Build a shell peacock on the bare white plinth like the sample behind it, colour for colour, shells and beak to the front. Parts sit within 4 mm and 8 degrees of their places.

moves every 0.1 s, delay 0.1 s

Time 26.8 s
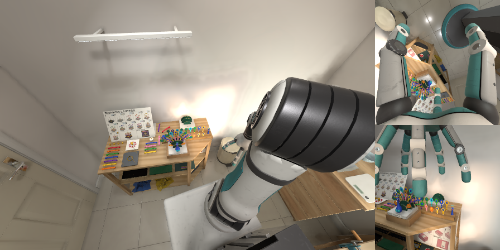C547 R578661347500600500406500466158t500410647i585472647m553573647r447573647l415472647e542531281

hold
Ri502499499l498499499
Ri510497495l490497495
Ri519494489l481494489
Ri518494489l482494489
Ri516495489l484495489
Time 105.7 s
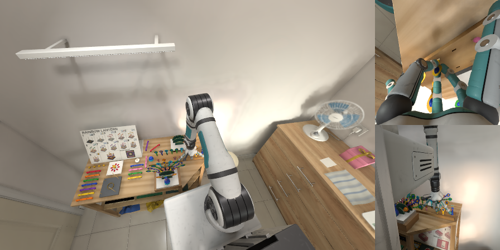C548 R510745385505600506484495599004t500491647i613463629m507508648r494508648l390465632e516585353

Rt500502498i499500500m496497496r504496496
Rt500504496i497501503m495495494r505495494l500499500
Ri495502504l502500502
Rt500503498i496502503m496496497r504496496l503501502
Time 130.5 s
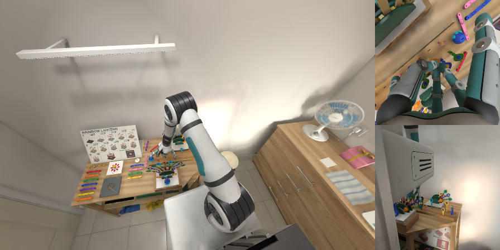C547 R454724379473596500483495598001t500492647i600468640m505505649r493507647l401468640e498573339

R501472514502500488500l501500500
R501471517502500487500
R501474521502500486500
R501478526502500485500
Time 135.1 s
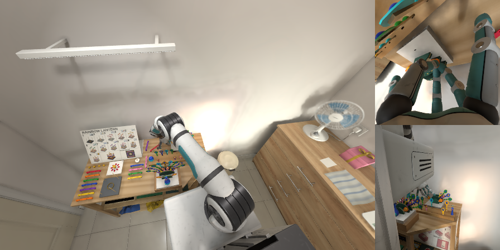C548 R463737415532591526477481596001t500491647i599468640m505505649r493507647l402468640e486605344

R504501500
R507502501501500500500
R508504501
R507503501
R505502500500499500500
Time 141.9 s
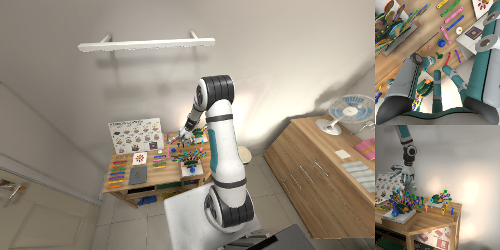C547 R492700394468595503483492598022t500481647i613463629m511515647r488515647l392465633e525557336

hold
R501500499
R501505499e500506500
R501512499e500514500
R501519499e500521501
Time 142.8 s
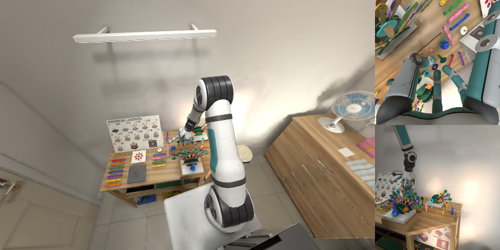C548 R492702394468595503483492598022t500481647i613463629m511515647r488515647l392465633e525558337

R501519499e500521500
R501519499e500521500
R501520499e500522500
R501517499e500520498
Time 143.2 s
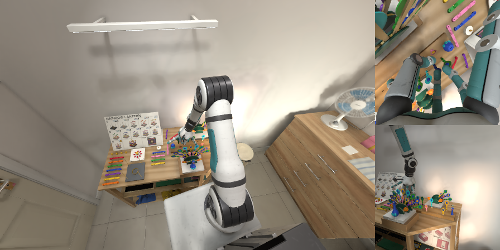C547 R492702394468595503483492598022t500481647i613463629m511515647r488515647l392465633e525558337

R501510499e500514497
hold
hold
hold
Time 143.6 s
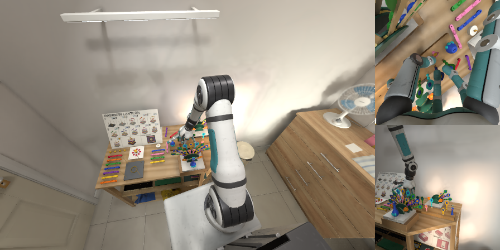C548 R492700394468595503483492598022t500481647i613463629m511515647r488515647l392465633e525556336

hold
hold
R501492507500500504500
R502485516500501508500
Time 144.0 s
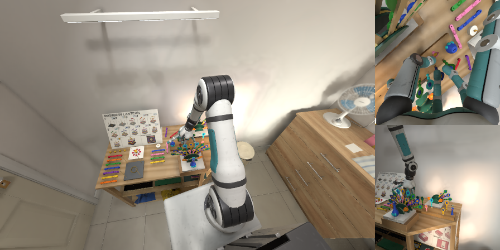C548 R492700394468595503483492598022t500481647i613463629m511515647r488515647l392465633e525557336

R502489525500501511500
R500499529500502512500
R498509526500502512500
R498514519501501509500
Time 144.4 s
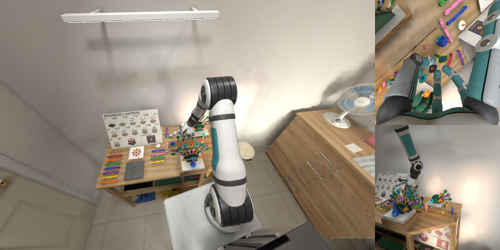C547 R491697404455589503486490599022t500481647i613463629m511515647r488515647l392465633e529560340

R499511509501500505500
hold
hold
hold
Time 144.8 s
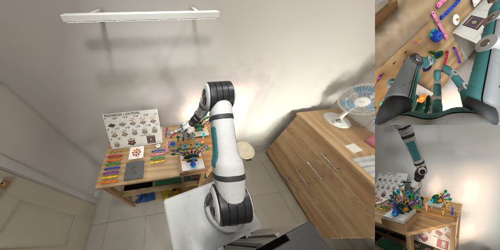C548 R490701409448585503488489599022t500481647i613463629m511515647r488515647l392465633e531566345

hold
hold
hold
R494504498500501501500
R487508496
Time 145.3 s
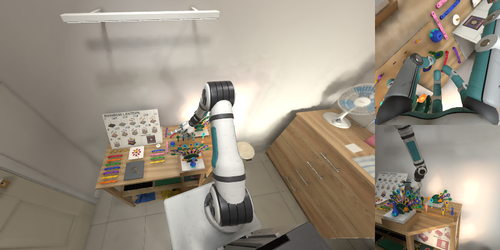C548 R490701409448585504488488599022t500481647i613463629m511515647r488515647l392465633e531566345

R484511496
R486510497
R492506498
hold
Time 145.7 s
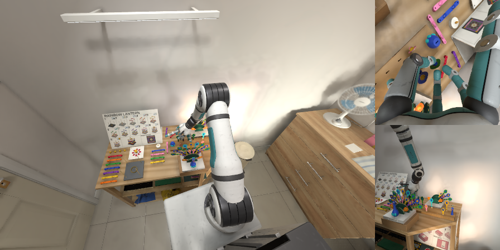C548 R484705408447585504489489599022t500481647i613463629m511515647r488515647l392465633e527569347

hold
Rt500502500m499498500r502498500
Rt500505500m497496500r504495500
Rt500505500m497496500
Rt500506500m496495500r504495499
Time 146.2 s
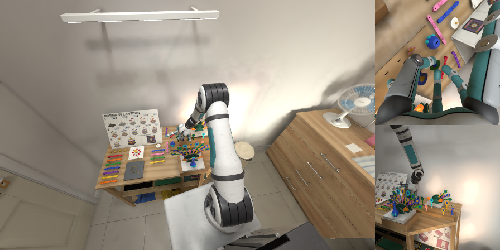C548 R483705408447585504489488599018t500483647i613463629m510514647r490513647l392465633e527569347

Rt500506500m496495500r504495499
Rt500506499m496495499r504495499
Rt500506500m496494500r504495501
Rt500501500m495494502r504496502
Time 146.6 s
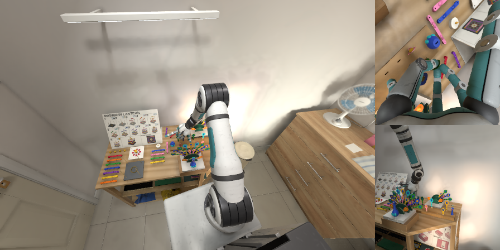C548 R484705408447585504489488599004t500491647i613463629m507508648r493508648l392465633e527569347

Rt500502498m496495499r503497497l496498496
Rt500504497i498501502m496496494r505495494l498499498
Ri496502504m497498494r504497495l500499500
Rt500504498i495502504l501500501
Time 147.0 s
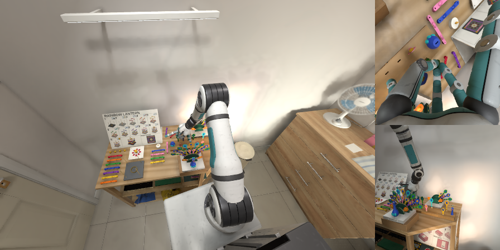C548 R484706408447585504489489599002t500491647i612463630m506506650r494507648l391465633e527569347

Rt500503498i496501503r503497497
Ri497501502l501501501
Ri495501504
R501497499i495502504
R501489499
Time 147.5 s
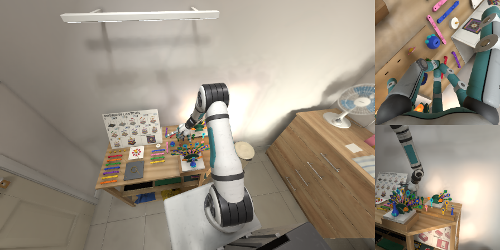C548 R484706407447585504489488599002t500492646i605466636m507507647r494508647l393465635e527569347

R501479499
R500471501501500495500
R499468505502500490500
R496471510502500487500
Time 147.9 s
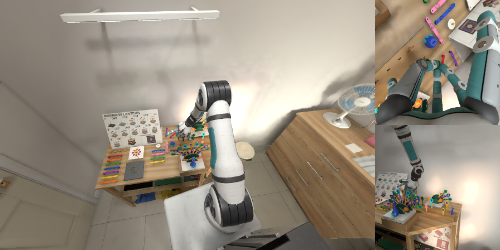C548 R484698408449586504489488599002t500492646i602467638m507507647r494507647l393466635e527564343

R495478515502500486500
R493486519502499486500
R492492522502500485500
R492498522502500484500
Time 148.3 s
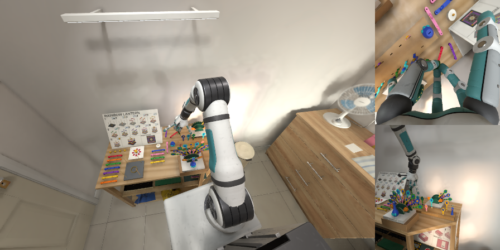C547 R482689414467594507486487598002t500492646i602467638m507507647r494507647l393466635e522560338

R491503522502500483500
R492506522503500483500
R493509522503500482500
R495511521503500482500
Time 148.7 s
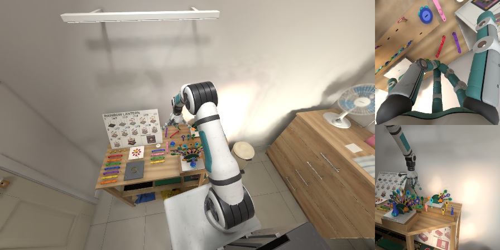C548 R478690424490599510482488598002t500492646i602467638m507507647r494507647l393466635e514566341

R496513520503500482500
R497514519503500482500i499500500
R499516519503500482500i498500501r504496497l501500501
R502517519504500482500
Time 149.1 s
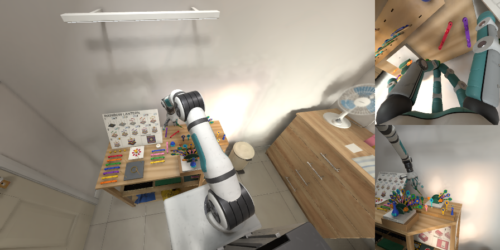C548 R477696433516598514479489597002t500492646i602467638m507507647r494507647l393466635e505580346

R505518518504500483500t500503498i498500501
R508518516503500485500l501500501
R510517514502500486500m496498498
R512515511502500488500
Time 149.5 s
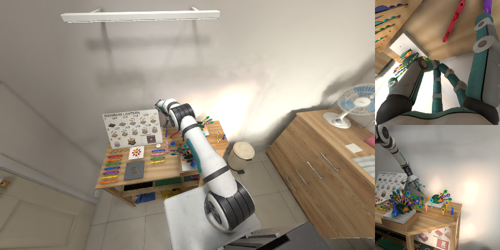C548 R479703441540590519477490597002t500492646i599467639m507506647r494507647l394466636e498599350

R513514508502499490500
R513512506502499493500
R512510504501500494500
R508505502
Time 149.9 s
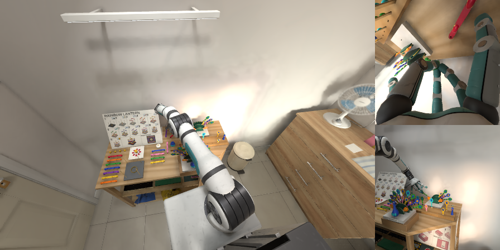C548 R484710445552583521475491596002t500492646i599467640m507506647r494507647l395466636e496613352

hold
R502498499501500500500
hold
hold
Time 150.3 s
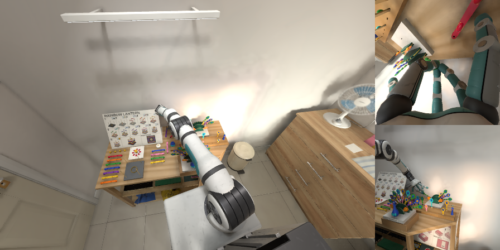C548 R486711446555581521475491596002t500492646i599467640m507506647r494507647l395466636e496616352

hold
hold
R501499499499498500500
R501499499498497499500
R501500499497496499500
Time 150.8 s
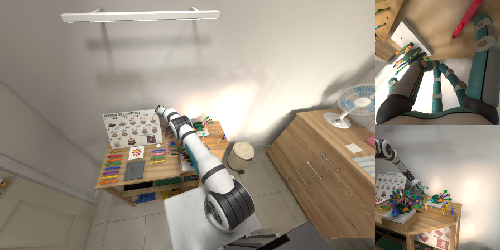C548 R486711446555581522474492596002t500492646i599467640m507506647r494507647l395466636e496616352

R501500499497496499500
R502499499497497499500
R502499499497497499500
R502500499497497499500
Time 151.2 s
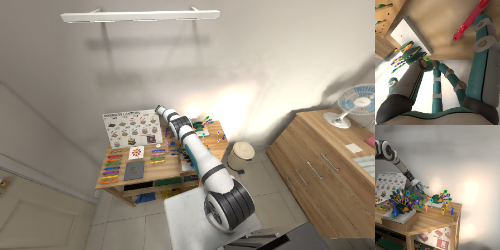C548 R486711446556580521469497595002t500492646i599467640m507506647r494507647l395466636e496617352

R502500499498497499500
R505501500499498499500
R508501500
hold
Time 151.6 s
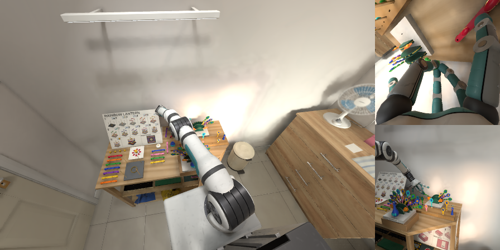C548 R487712446556580521465500594002t500492646i599467640m507506647r494507647l395466636e496618352

R503499499
hold
hold
hold
R504500500499500503500
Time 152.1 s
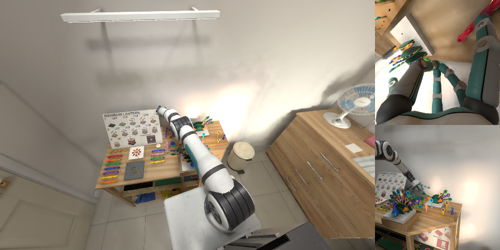C548 R488712446556580521465500594002t500492646i599467640m507506647r494507647l395466636e497618352

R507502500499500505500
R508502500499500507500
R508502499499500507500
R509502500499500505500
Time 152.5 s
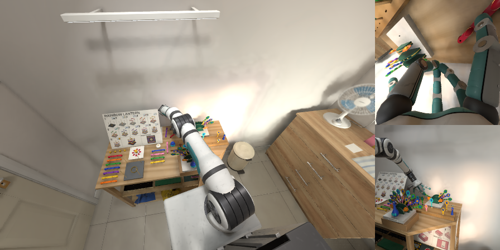C548 R490714446550584519465499594002t500492646i599467640m507506647r494507647l395466636e499614353

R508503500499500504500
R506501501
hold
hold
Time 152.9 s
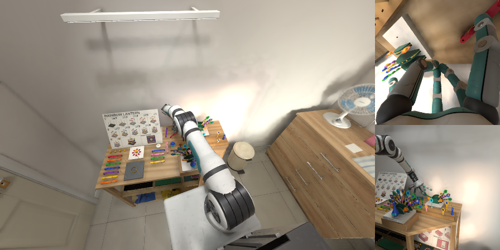C548 R492715447546587518465499594002t500492646i599467640m507506647r494507647l395466636e501611354

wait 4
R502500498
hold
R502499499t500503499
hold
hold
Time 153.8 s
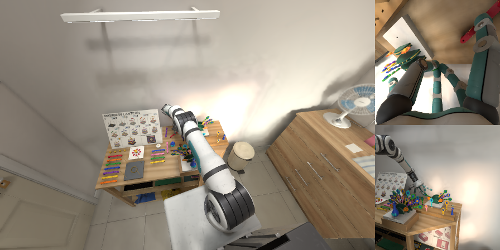C548 R492715447546587518465499594002t500492646i599467640m507507647r494507647l395466636e502611354

Rt500502499m497498498r503497498
Rt500500499m499499499r501499499
Rt500499500m500501500r499500500
hold
Rt500499500m500501500r500501500
Rt500498500m501501499r500501499
Rt500496500m502502499r498502499
Rt500492500i505499497m503505499r496505499l498499498
Rt500492501i509497494m503506500r496506500l495498496
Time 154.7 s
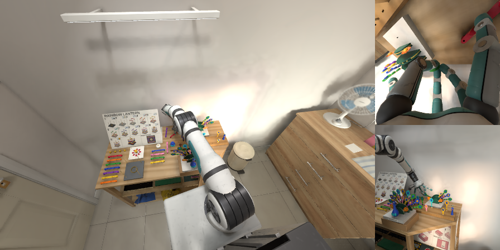C548 R492715447546587518465499594007t500490646i599467640m508509646r492509647l395466636e502611354

Rt500494501i510497493l494498495
Ri508497493m501503501l495499495
Ri505498495
Ri504499497m500501500l498499498
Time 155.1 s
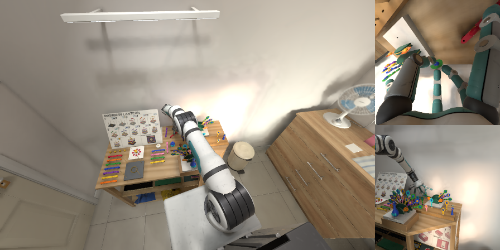C548 R492715447546587518465499594021t500482647i609464633m511514646r489515647l389464631e502611354

hold
hold
R498491497
R497483494499500501500
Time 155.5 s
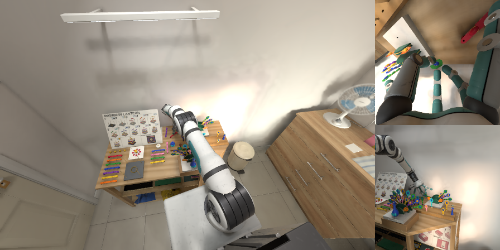C548 R492715447546587518465499594021t500481647i613463629m511515646r488515647l388463630e502611354

R503473487499501505500l499500499
R513468478498502509500
R522466470498503513500
R528470465497503515500
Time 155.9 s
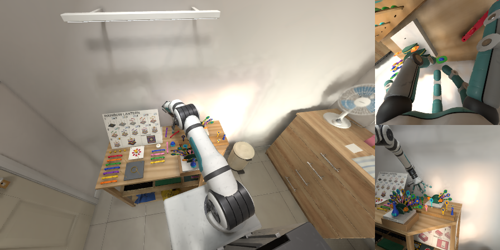C548 R494704440539591516467498594022t500481647i613463629m511515646r488515647l389464630e507587350

R531477464496504516500
R532484464496504517500
R532492464496504518500
R533497464496504518500
